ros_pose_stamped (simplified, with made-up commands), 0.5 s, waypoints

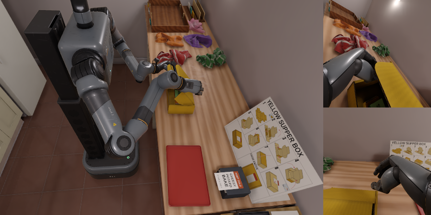R 548 -96 1044, 27 51 -82, 95 -30 12, 22, tips 17 28 124, 25 66 124, 6 66 125, -14 66 120. L 496 133 963, 89 -26 -37, -25 -96 8, 0, tips 16 -38 123, 24 -52 124, 6 -53 123, -13 -53 120. Base. Camera 278 -780 1743, 10 62 -78, 99 -9 6
right_pose: {position: {x: 0.5480, y: -0.0960, z: 1.0444}, orientation: {x: -0.757, y: -0.579, z: -0.275, w: 0.128}}
right_gripper: {position: 0.0222}
right_thumb: {thumb_x: 0.0168, thumb_y: 0.0275, thumb_z: 0.1236}
right_index: {index_x: 0.0253, index_y: 0.0663, index_z: 0.1244}
right_middle: {middle_x: 0.0056, middle_y: 0.0662, middle_z: 0.1245}
right_ring: {ring_x: -0.0143, ring_y: 0.0660, ring_z: 0.1205}
left_pose: {position: {x: 0.4960, y: 0.1328, z: 0.9634}, orientation: {x: 0.824, y: -0.081, z: 0.550, w: 0.105}}
left_gripper: {position: 0.0000}
left_thumb: {thumb_x: 0.0164, thumb_y: -0.0384, thumb_z: 0.1231}
left_index: {index_x: 0.0239, index_y: -0.0520, index_z: 0.1237}
left_middle: {middle_x: 0.0056, middle_y: -0.0532, middle_z: 0.1234}
left_ring: {ring_x: -0.0131, ring_y: -0.0533, ring_z: 0.1205}
base: {forward: 0.0000, left: 0.0000, turn_left: 0.000}

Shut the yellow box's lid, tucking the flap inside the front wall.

right_pose: {position: {x: 0.5046, y: 0.0078, z: 1.0638}, orientation: {x: -0.653, y: -0.740, z: -0.162, w: 0.026}}
right_gripper: {position: 0.0223}
right_thumb: {thumb_x: 0.0168, thumb_y: 0.0281, thumb_z: 0.1236}
right_index: {index_x: 0.0252, index_y: 0.0668, index_z: 0.1244}
right_middle: {middle_x: 0.0056, middle_y: 0.0667, middle_z: 0.1247}
right_ring: {ring_x: -0.0146, ring_y: 0.0662, ring_z: 0.1205}
left_pose: {position: {x: 0.4963, y: 0.1330, z: 0.9627}, orientation: {x: 0.825, y: -0.081, z: 0.550, w: 0.107}}
left_thumb: {thumb_x: 0.0214, thumb_y: -0.0645, thumb_z: 0.1119}
left_index: {index_x: 0.0230, index_y: -0.0365, index_z: 0.1160}
left_middle: {middle_x: 0.0056, middle_y: -0.0460, middle_z: 0.1197}
left_ring: {ring_x: -0.0131, ring_y: -0.0497, ring_z: 0.1190}
base: {forward: -0.0001, left: 0.0000, turn_left: 0.000}
